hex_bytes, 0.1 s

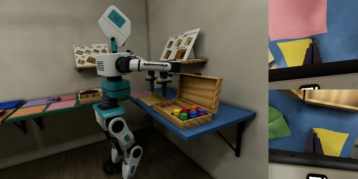R 250 371 1217, 1 100 0, -94 1 -35, 2. L 167 372 1427, 1 100 0, 94 -1 35, 2. Base. Camera 1234, -2 23 97, 100 8 0

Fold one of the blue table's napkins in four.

7FB8877DD800800800FFF8027787DE800800800FFF800800800
